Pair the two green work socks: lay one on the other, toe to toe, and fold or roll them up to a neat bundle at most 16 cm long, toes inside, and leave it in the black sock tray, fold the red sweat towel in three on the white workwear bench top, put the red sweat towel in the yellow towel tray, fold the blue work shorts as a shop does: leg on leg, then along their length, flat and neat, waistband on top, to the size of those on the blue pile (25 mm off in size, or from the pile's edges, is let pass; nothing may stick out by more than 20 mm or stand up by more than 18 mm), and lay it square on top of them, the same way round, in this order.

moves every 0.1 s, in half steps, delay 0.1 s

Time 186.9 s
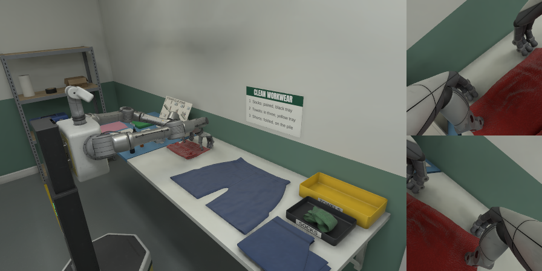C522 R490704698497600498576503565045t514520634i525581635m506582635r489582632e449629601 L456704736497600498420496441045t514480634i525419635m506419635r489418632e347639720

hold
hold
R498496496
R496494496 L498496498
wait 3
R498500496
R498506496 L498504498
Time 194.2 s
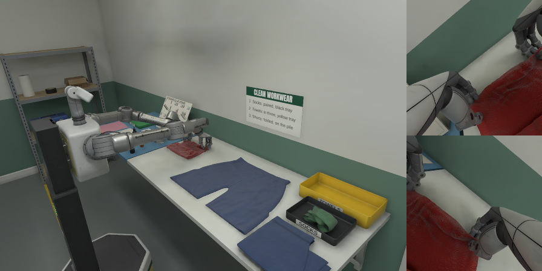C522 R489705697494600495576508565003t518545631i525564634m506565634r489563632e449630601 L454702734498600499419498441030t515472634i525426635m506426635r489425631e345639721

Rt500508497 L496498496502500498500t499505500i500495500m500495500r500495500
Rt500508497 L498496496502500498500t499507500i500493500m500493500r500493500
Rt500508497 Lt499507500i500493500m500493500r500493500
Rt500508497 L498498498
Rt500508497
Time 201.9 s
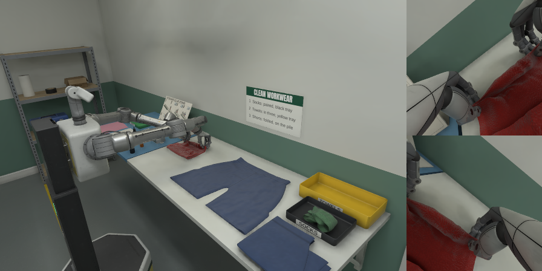C522 R487700695497600498576503565003t518545631i525564634m506565634r489562632e453624596 L452700732501600500420501440007t517458633i525436635m507434635r489439631e341639723

R483472483507500490500t500508497 L494470496504500494500t501488496
R479472483507500490500t500508497 L489472491505500492500t501488496
R477472478509500491500t500508497 L483476489507500492500t501488496
R473474478509500489500t500508497 L477476482509500491500t501488496i499509498
R471478476511500489500t500508497 L475478478509500489500t501488496
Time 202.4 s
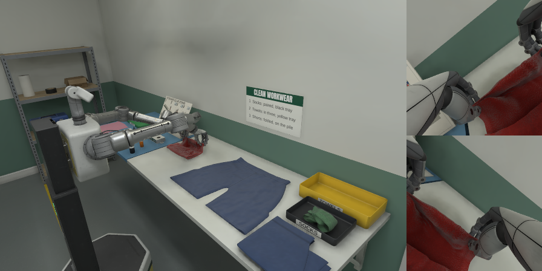C522 R482693691507600506576491565003t518546631i525564634m506565634r489562632e456613589 L449694730507600506420510440007t517458633i525436635m507434635r489440631e336638725

R471482476511500489500t500508497 L473482478509500489500t501488496e473504510
R472488474509500489500t500508497 L473488478507500488500t501487496i498509497m499507498r500501500
R472494474509500489500t500508498 L473494478509500489500t501487496
R472498474509500489500t500508498 L473500478509500489500t501487495i498510496r500502500
R470504474509500487500t500508497 L471502478509500487500t501487495m500508497
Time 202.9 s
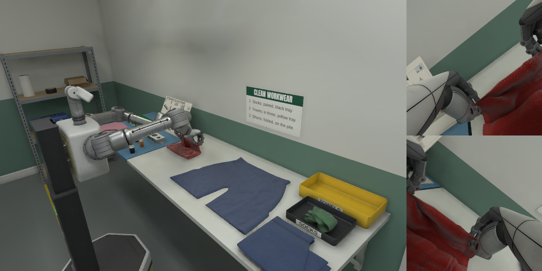C522 R475690685517597515574477563003t518546632i525564635m506565634r489562632e457607584 L443691725518597514422523442007t517458633i524436636m506435636r489441632e328641728

R468506474509500487500t500508497i499491498m500497500r500499500 L471504476509500487500t501487495
R470508474511500487500t500508497 L470508476509500487500t501487495
R470510474511500489500t500508497m500496499 L471512476511500487500t501487495m500507497e474530500
R471514476511500489500t500510497i498491497r500498500 L473514478511500487500t501487495e478530499
R473516478511500487500t500510497 L475514478511500487500t501487495e480532497
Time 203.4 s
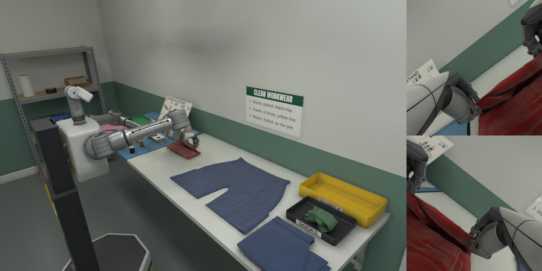C522 R468693680528593524571463560002t518546632i525564635m507565635r489561632e459609581 L436693720530593522426537444006t517458633i524436635m507435636r489442632e320648729

R475518480511500487500t500510497m500496499 L475520480509500487500t501487495
R477522480511500487500t500510496i499490496 L477522482511500487500t501487495
R481524483509500487500t500510496 L481524485509500487500t501487496
R483524485509500489500t500510496i499489496m500495498r500499499e497526514 L487522487509500489500t501487496
R487518489t500510496e488498527 L491518489507500492500t501487496
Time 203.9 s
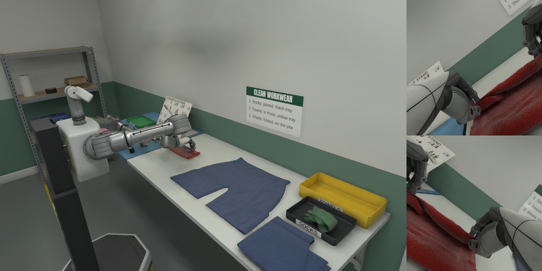C522 R463698676538587532566450556002t518547632i525564635m507564635r489559632e460616582 L432698717540587530431550448006t517458633i524436635m507435636r489442632e314658727

R492510493504500496500t500510496e482478537 L492512493504500494500t501487495
Rt500510496e486478525 Lt501487495
Rt500510496 L498500498t501487495
Rt500510496 Lt501487495
R500498496t500510496 Lt501487495
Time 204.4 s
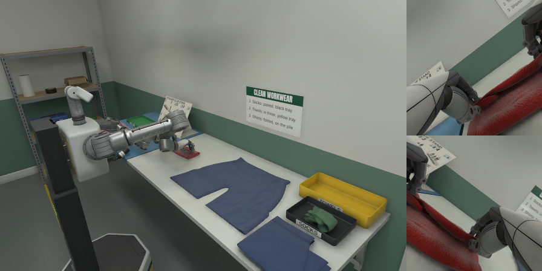C522 R463700676539585534565448555001t518547632i525564635m507564635r489559631e457612586 L431700716542585531432552449006t517458633i524436635m507435636r489442632e313660727

Rt500510496 Lt501487495
Rt500510496 Lt501487495
Rt500510496 Lt501487495
Rt500510496 Lt501487495
Rt500510496 Lt501487495
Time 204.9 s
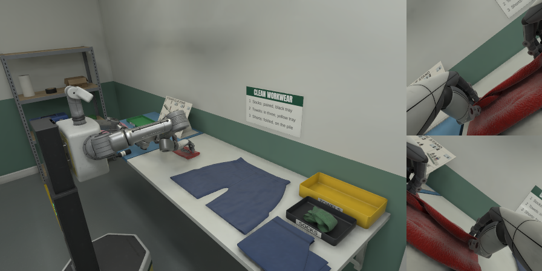C522 R463699676539585534565448556001t518547632i525564635m507564635r489559631e457612586 L431700716542585531432552449006t517458633i524436635m507435636r489442632e313660727

Rt500510496 Lt501487495
R500498498498500502500t500510496 L500496498498500502500t501487495
R500498498496500504500t500510496m499496498 L500496498496500506500t501487495
R500496498493500508500t500509497i498490497 L500494498493500510500t501487495
R500496496489500511500t500509497 L500494498491500513500t501487495
R500494496487500515500t500505499i499492498m500497499r500501500 L498492496489500515500t500491497i500508498m500505498r500499500
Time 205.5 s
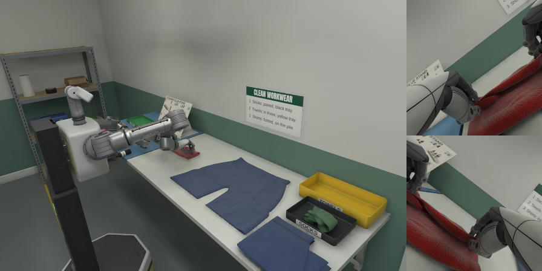C522 R463700675535589529567454558002t518546632i525564636m506564635r489559631e457609586 L431700716536589527429545446006t517458633i524436635m507436636r489442632e315657727

R500494496487502517500t499497501i500497499m500499500r500504500 L496492496489500517500t500499500i500503499m500502499r500495500e518466507
R498494496487500515500t498489501i500503499m500503500r500509500 L496492494489500515500t499507501i500497500m500497499r500491500
R494494494489500513500t499492502i500500499m500499500r500504500 L494494494489500515500t499505501i500499500m500500499r500495500
R489494489489500513500t498490501i500504500m500503500r500505500 L487494489491500513500t499507500i500495500m500497499r500494500
R481494485489500511500t499496500i500502500m500501500r500502500 L481492485491500513500t500503500i500498500m500499500r500498500
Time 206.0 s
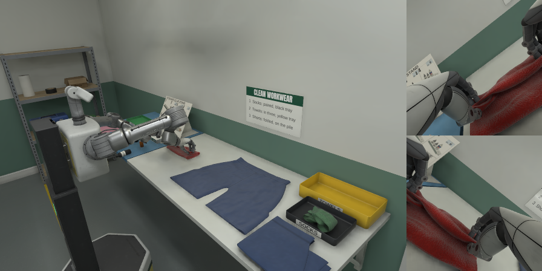C522 R461699674523595519573470562013t516536635i525565635m506565635r489566631e457604584 L429699714524595518424530443015t516465634i525434635m507434635r489434632e317650729

R477492482491500509500t499495500i500505501m500505500r500505500 L477492480491500511500t499504500i500495500m500496500r500495500
R475494480493500510500t500500499i500501500m500501500r500501500 L477494478493502510500t500501500i500498500m500498500r500498500
R477494478493500510500t500497500i500503500m500504500r500503500 L477496478493500510500t499503500i500496500m500496500r500496500
R477496478493500510500t500499500i500501500m500501500r500501500 L477496480493500510500t500501500i500499500m500498500r500499500
R477496480493500508500t499496500i500504500m500504500r500504500 L477494480495500508500t500503500i500497500m500497500r500497500e500482504
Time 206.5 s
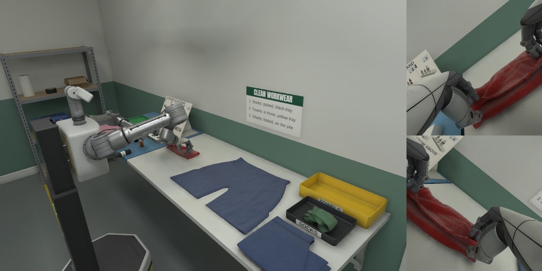C522 R455698669515598513575480563022t515531634i525570635m506570635r489570631e457601582 L423698709515598511421519441024t515469634i525429635m507429635r489429632e316647730

R477496482494500506500t500498500i500502500m500502500r500502500 L477494482495500508500i500499500
R479494483494500506500t500497500i500503500m500503500r500503500 L479494483495500508500t500502500i500498500
R483494485496500506500t500499500 L483494485496500506500t500502500m500499500r500499500
R485490485496500506500t500497500i500503500m500503500r500503500 L485490485496500506500t500503500i500497500m500498500r500498500
R487488487496500506500t500498500i500501500m500501500r500501500 L487486487496500506500t500502500i500498500
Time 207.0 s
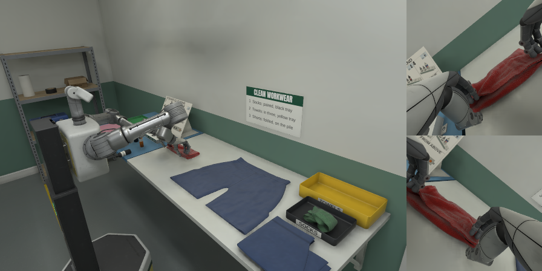C522 R450697665510599508576487564029t515528634i525573635m506574635r489574631e456598581 L418697705510599507420512441029t515472634i525427635m507427635r489426632e315643731

R487482489496500506500t499496500i500503500m500503500r500503500 L489480489496500506500t499503500i500497500m500497500r500497500
R487478489496500506500t500498500i500502500m500501500r500501500 L489478489t500502500
R489472491496500504500t499496500i500504500m500504500r500504500 L491474489498500504500t499504500i500497500m500496500r500496500
R493470491496500504500t500499500i500501500m500501500r500501500 L491470491498500506500t500502500i500499500m500499500r500499500
R494470494498500504500t499497500i500503500m500504500r500504500 L494468494t499503500i500497500m500497500r500497500
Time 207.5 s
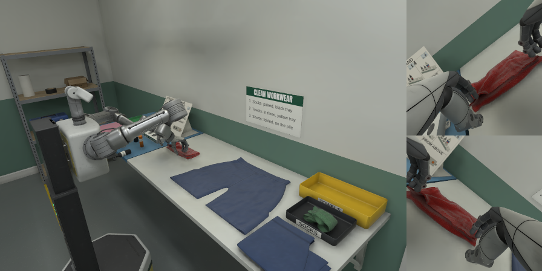C522 R447691663506600504576493565037t514524634i525577635m506577635r489578631e456594579 L415691703506600504420507441038t514476634i525423635m507422635r489422632e315639732

R496472494498500504500t500499500i500501500m500501500r500501500 L494472496498500504500t500501500i500498500m500499500r500499499
R496480496t500497500i500503500m500503500r500503500 L496480496t500502500i500497500m500497500r500498499
R498486498 L498484496
Rm500501500r500501500 Li500499500
L500496498
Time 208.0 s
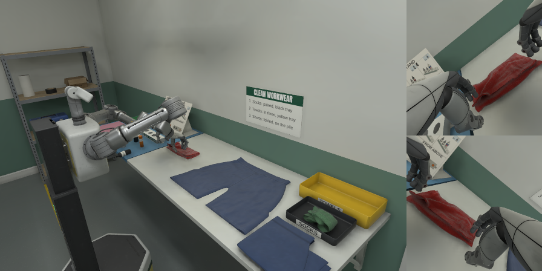C522 R447687662504600503576495565043t514521634i525580635m506580635r489581631e456591577 L415687703504600503420505440043t514478634i525420635m507419635r489420631e315636732

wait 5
R500498498
hold
hold
hold
B498501500
B491505500
R498498498 B480511500
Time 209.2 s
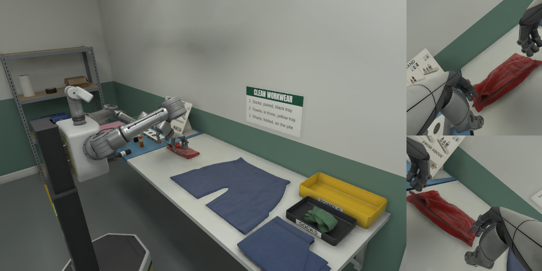C522 R446687662504600503576495565043t514521634i525580635m506580635r489581631e454591577 L414687702504600503420505440043t514478634i525420635m507419635r489420631e314636732

B469518499
B460523499
B453528499
B447531500
B442533500
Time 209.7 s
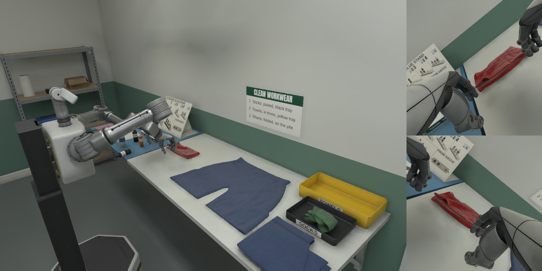C522 R422687658504600503576495565043t514521634i525580635m506580635r489581631e430591573 L390687699504600504420505441043t514478634i525420635m507419635r489420631e290636729

B440534500
B440535499
B442534499
B445532499
B451528500
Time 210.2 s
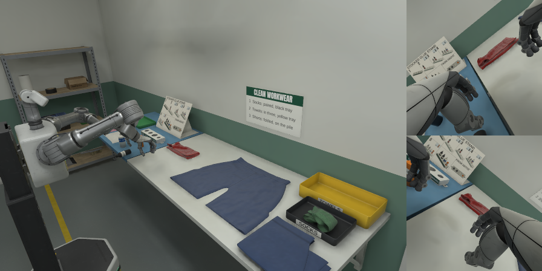C522 R387687654505600503576495564043t514521634i525580635m506580635r489581631e396591568 L355687694504600503420505441043t514478634i525420635m507419635r489420631e256636724

B459523500
B469518500
B479513499
B489506500
hold
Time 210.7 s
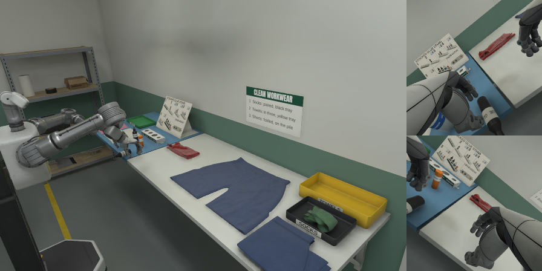C522 R370687651505600503576494564043t514521634i525580635m506580635r489581631e379591566 L339687692504600503419505441043t514478634i525420635m507419635r489420631e240636721

hold
hold
hold
hold
hold
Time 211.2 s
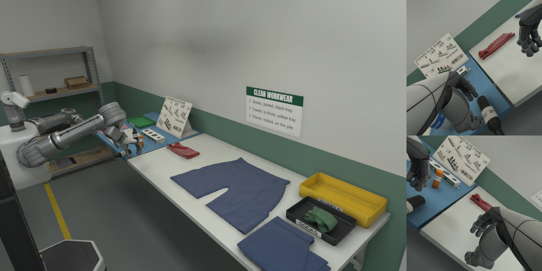C522 R371687651504600503576495564043t514521634i525580635m506580635r489581631e379591566 L339687691504600503420505441043t514478634i525420635m507419635r489420631e239636721

hold
L502496498502504500500t500501500r500499500
L502492498502508502500t500502500i500499500m500499500r500498500
L502486498506516504500
L504482498508524505500t500502500i500498500m500499500
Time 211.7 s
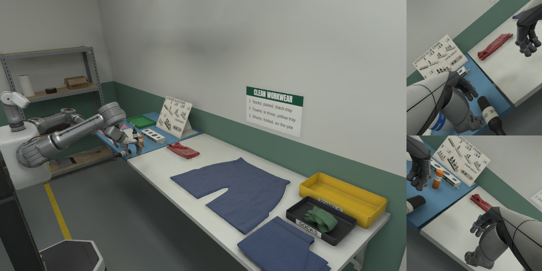C522 R371687651504600503576495564043t514521634i525580635m506580635r489581631e379591566 L339686692503600505416505446045t514480634i525419635m507419635r489418631e239634721

L506480496510530505500m500498500r500498500
L506476496510534507500t500502500
L504478496512536507500t500502500i500498500m500498500r500498500
L504478498514534505500
L504480496514534505500t500502500i500497500m500498500r500498500
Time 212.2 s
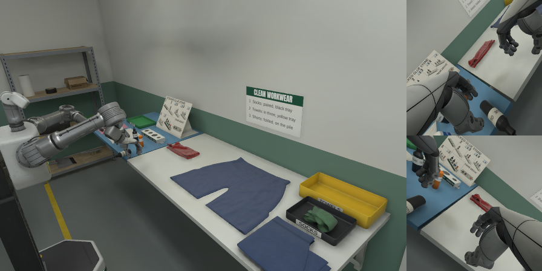C522 R371687651504600503576495564043t514521634i525580635m506580635r489581631e379591566 L341681692500599515404504473050t513482634i525416635m507416635r489416631e238628722

L504482496514534505500i500499500
L502484496514532505500t500503500i500497500m500497500r500497500
L500488496514530505500t500502500i500499500m500499500r500499500e500476500
L500490496514530505500t500503500i500497500m500497500r500497500
L500492496514530503500t500501500i500499500m499499500r500499500
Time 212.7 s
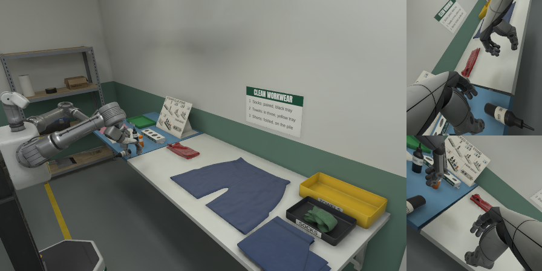C522 R371687651504600503576495564043t514521634i525580635m506580635r489581631e379591566 L342678692502596527400501502055t513485634i525414635m507413635r489413631e237622722

L498494496516530503500t500503500i500497500m499498500r500497500
L496498496516530501500t500501500i500499500m500499500r500499500
L496500494516530499500t500503500i500498500m500498500r500497500
L494502494518528497500t500501500r500499500
L494500494518528493500t500502500i500498500m500498500r500498500
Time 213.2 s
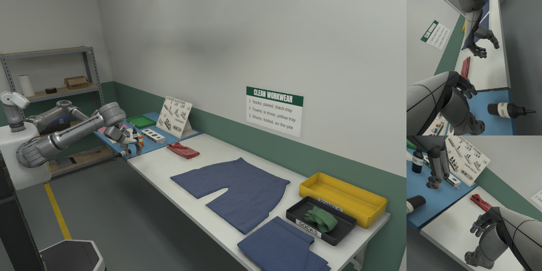C522 R371687651504600503576495564043t514521634i525580635m506580635r489581631e379591566 L341677692510591539404499528061t512488634i525411635m506411635r489410631e235621722

L492500493519528491500
L490500495521530489500t500502500i500498500m500498500r500498500
L490500493521530489500
L490502493521528487500t500502500i500498500m500498500r500498500
L490502493521528485500
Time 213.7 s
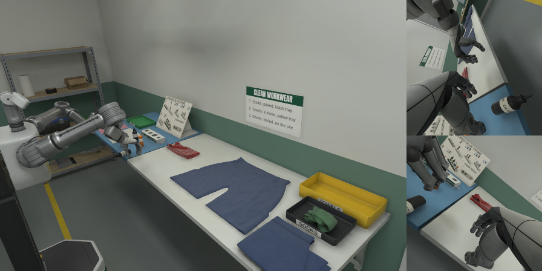C522 R371687651504600503576495564043t514521634i525580635m506580635r489581631e379591566 L340677691530581550414500552065t512490634i525408635m506408635r489408631e229624723

L488502495519526487500t500502500i500498500m500498500r500498500
L490500495517522489500
L494500496513516491500
L496500496506510494500
L498498498502504496500
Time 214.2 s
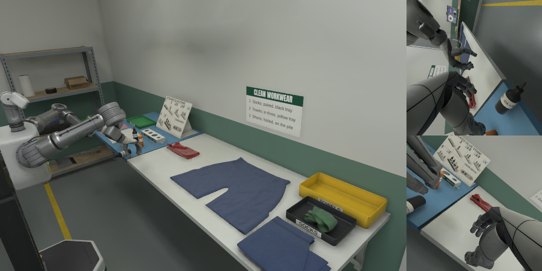C522 R371687651504600503576495564043t514521634i525580635m506580635r489581631e379591566 L339677690546571553425500566069t512491634i525407635m506407635r489406631e222627723

hold
hold
L498500496504502496500
L496504496509504493500t500501500i500499500m500499500
L494510496515506487500
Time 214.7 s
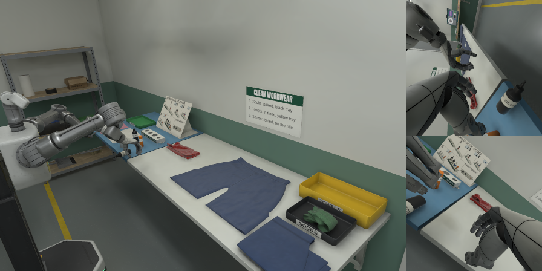C522 R371687651504600503576495564043t514521634i525580635m506580635r489581631e379591566 L339678690549568554426500567069t512492634i525406635m506406635r489406631e221629723

L492516493521508479500r500499500e482548497
L490522493526510476500e476568492
L490528493526510474500t500501500m500499500e471580488
L492532495524508475500
L494534496521508479500t500501500i500499500r500499501
